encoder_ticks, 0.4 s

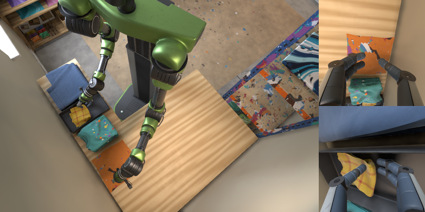R joints -16 -37 114 -62 -38 -104, 355 -240 30, 35 -14 -93, -86 34 -38, 24, tips 0 -21 145, 12 20 146, -12 20 146. L joints 12 11 106 25 -78 148, 598 269 186, 9 -4 -99, 91 -40 10, 30, tips 0 24 146, 12 -23 147, -12 -23 146. Torso joints 705. Base. Camera 484 355 1399, -29 -9 -95, -52 85 7
1863,1628,3345,1344,1615,861,24,0,-21,145,12,20,146,-12,20,146,2180,2168,3258,2338,1165,3728,30,0,24,146,12,-23,147,-12,-23,146,705,0,0,2048

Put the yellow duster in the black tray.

1850,1613,3397,1377,1586,821,30,0,-24,145,12,23,146,-12,23,146,2180,2168,3258,2338,1165,3728,30,0,24,146,12,-23,146,-12,-23,146,705,0,0,2048
